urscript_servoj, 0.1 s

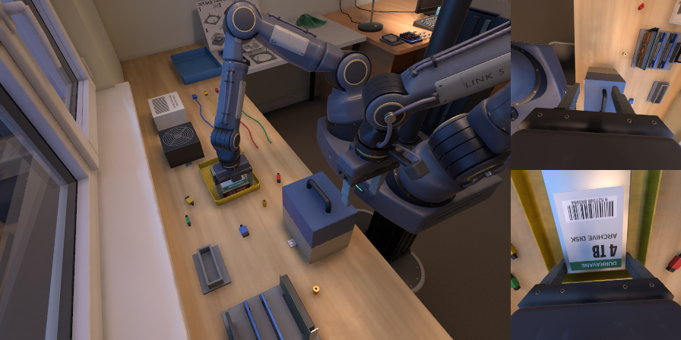R joints 12 56 10 100 -57 35 -48, 467 -203 19, 0 -1 -100, -100 -3 0, 101. L joints -5 0 17 130 -22 59 -56, 283 166 277, 0 0 -100, 100 0 0, 60. Torso joints 551. Base. Camera 603 446 751, -22 -67 -71, -91 40 -9
servoj([0.2170, 0.9781, 0.1796, 1.7501, -0.9912, 0.6193, -0.8433]) # right
rq_move(22) # right
servoj([-0.0790, -0.0012, 0.3004, 2.2725, -0.3820, 1.0375, -0.9719]) # left
rq_move(117) # left
set_torso([0.551])
set_base([0.000, 0.000, 0.0000])

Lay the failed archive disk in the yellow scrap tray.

servoj([0.2236, 0.9765, 0.1814, 1.7559, -0.9928, 0.6057, -0.8451]) # right
rq_move(0) # right
servoj([-0.0795, -0.0006, 0.3008, 2.2723, -0.3826, 1.0376, -0.9708]) # left
set_base([0.000, 0.000, -0.0001])
